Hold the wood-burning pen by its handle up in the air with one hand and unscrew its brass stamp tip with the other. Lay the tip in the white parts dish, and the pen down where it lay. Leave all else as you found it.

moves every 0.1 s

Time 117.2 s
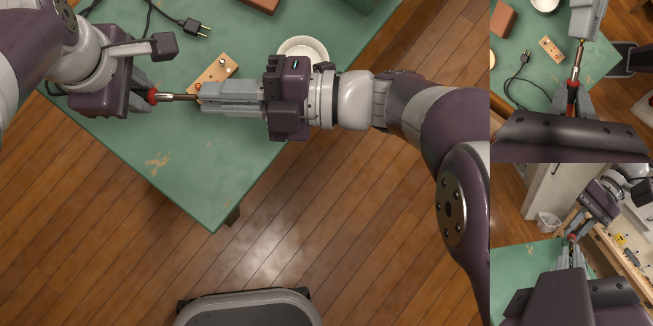C581 R489667298403523509486418555009e548595258 L470674299525597500492502400019e456570249

R500499498554488495500
R500499498554488495500
R500499498554488495500
R500499499554487494500
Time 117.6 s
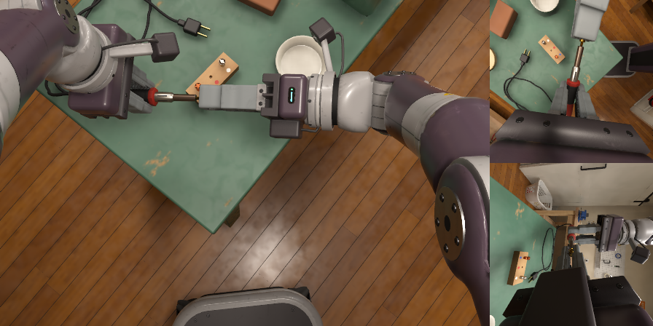C581 R490667298403523509476406475009e548596255 L470674299524597500492502400019e457570249

R500499499554487494500
R499499498554488495500
R500499498554488495500
R500499499554487495500
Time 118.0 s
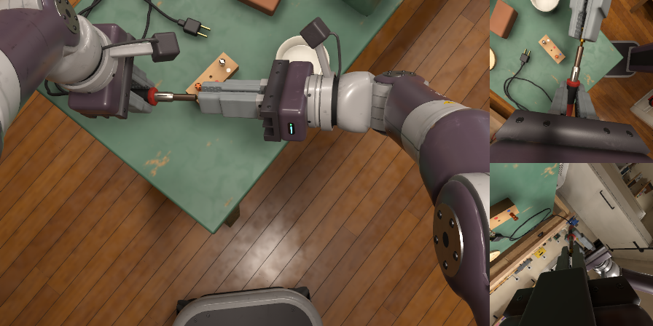C581 R489667298403523510481457412009e548597253 L470675299524597500492502400019e457570249

R500499499554487495500
R501498499546490496500
R503498498532493497500
R503498498518496498500
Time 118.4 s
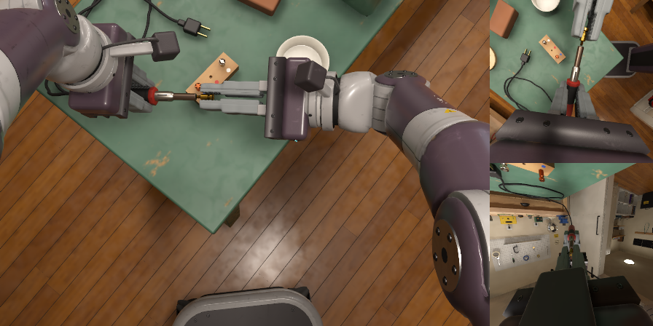C581 R490667298403523510495521402009e549599250 L470674299524597500492502400019e457570249

R502498499507498499500
hold
R500499499500500500500
hold
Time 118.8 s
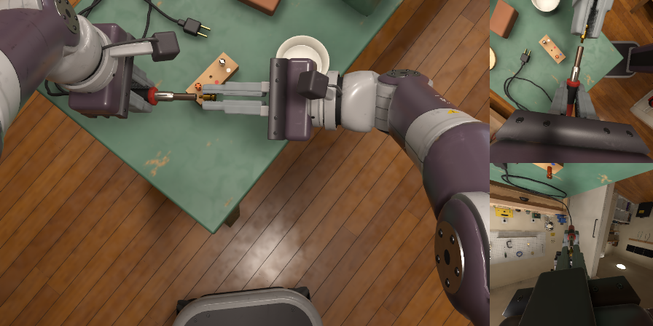C581 R490667298403523509497528404009e549599250 L470675299524597500492502400019e457570249

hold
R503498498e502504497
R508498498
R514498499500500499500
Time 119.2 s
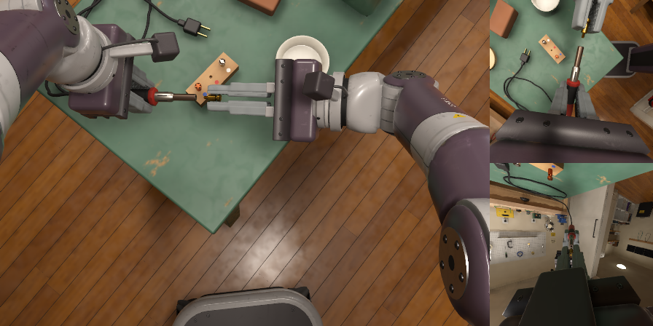C581 R493666298403523510497527404009e550600249 L470675299524597500492502400019e457570249

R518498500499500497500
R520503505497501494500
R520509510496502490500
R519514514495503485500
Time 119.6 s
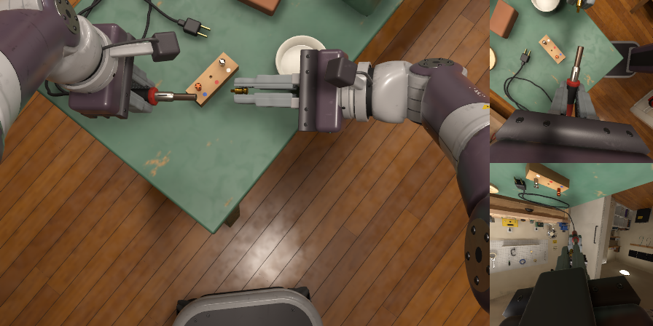C581 R501669301407534510498523403009e554598249 L470674299524597500492502400019e457570249

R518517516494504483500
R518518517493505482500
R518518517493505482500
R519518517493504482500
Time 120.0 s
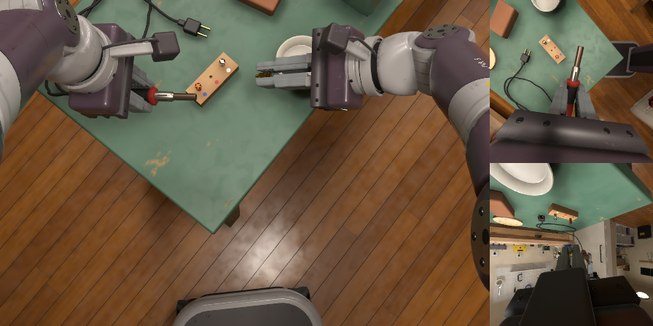C581 R509677309419558510497514401009e555596252 L470674299524597500492502400019e457570249

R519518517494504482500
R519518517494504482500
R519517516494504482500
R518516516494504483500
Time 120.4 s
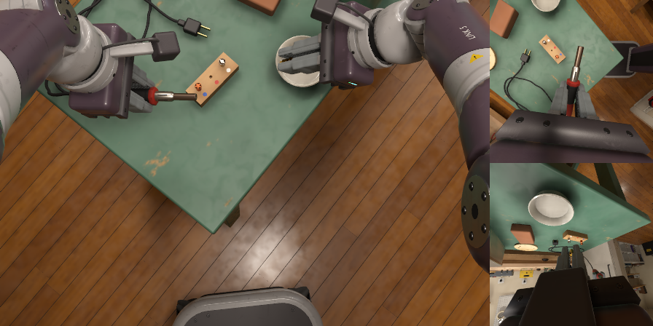C581 R518685317437577508494505400009e554597257 L470674299524597500492502400019e457570249

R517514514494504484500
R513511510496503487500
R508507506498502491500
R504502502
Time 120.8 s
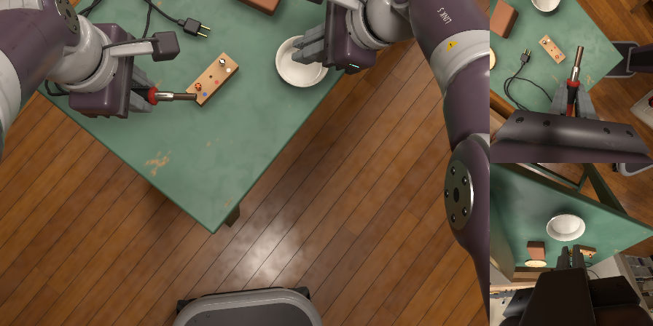C581 R523690321450587505491500400009e552601260 L470675299524597500492502400019e457570249

hold
R500499499
hold
hold
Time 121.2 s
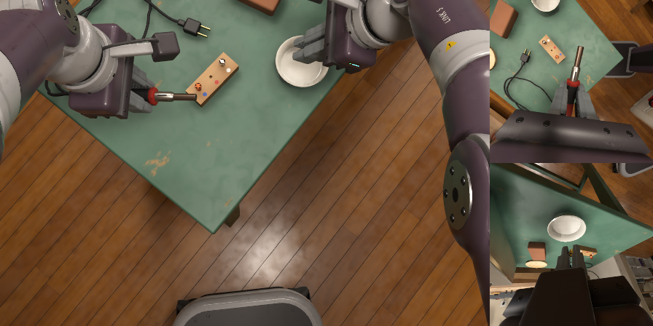C581 R523690321450587505491501400009e552601261 L470674299524597500492502400019e457570249

R500503498
R500508498
R501515499
R502519500
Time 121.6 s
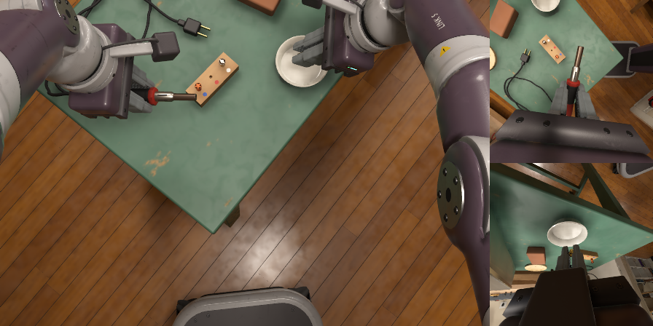C581 R523695321450587505491500400009e552605261 L470674299524597500492502400019e457570249

R502521499
R502518499500501500500
R501514499
R500509499
